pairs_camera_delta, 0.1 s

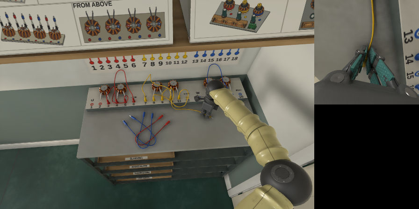R 280 52 1083, 3 55 84, 54 -71 45, 11. Base. Camera 965, -3 -54 -84

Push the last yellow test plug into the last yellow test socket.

position x=-1 y=-15 z=-24 grip=-4 | base forward=+0 left=+0 turn_left=+0.0
